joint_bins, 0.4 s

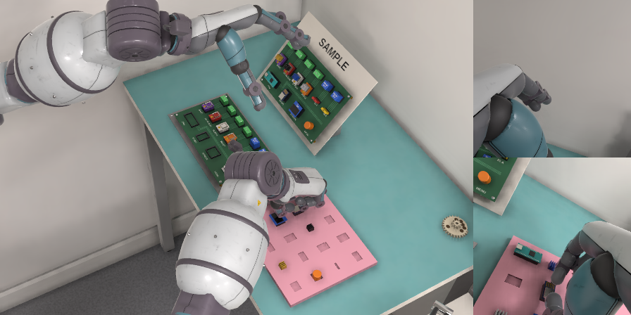R joints 32 31 -22 87 9 -74 52, 754 -372 849, 4 2 -100, 85 -52 3, 3, tips 24 41 134, 27 76 136, 8 54 92. L joints 62 -1 -50 97 15 -70 83, 710 -326 1266, 21 -72 -66, -97 -10 -21, 119, tips 21 14 152, 30 -130 154, 6 -130 154. Torso joints 568. Base. Camera 35 -747 1988, 51 38 -77, 60 -80 0

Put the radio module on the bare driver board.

128 128 128 127 128 129 128 8 128 128 128 128 128 128 128 128 128 128 128 128 128 128 128 128 255 128 128 128 128 128 128 128 128 128 128 128 128 128
